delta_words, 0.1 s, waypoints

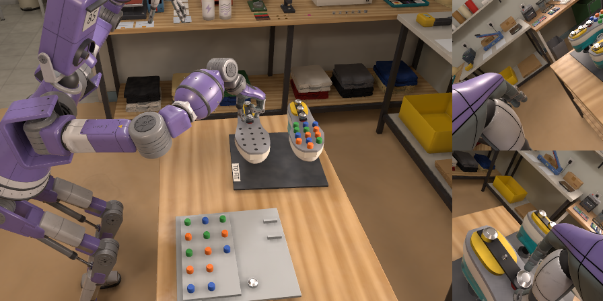R 68 744 1167, 0 100 0, 90 0 44, 17, tips 16 24 124, 15 69 126, 6 43 74, -10 40 66. L -223 553 1521, 0 100 0, -100 0 -10, 96, tips 15 12 123, 21 -106 124, 4 -106 125, -13 -107 122. Base. Camera 911, -1 60 80, 100 1 0

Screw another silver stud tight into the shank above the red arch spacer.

R near 1 cw 4 close 8t499505500i500493500m500500500r500500498 L right 1 near 1 B500500500
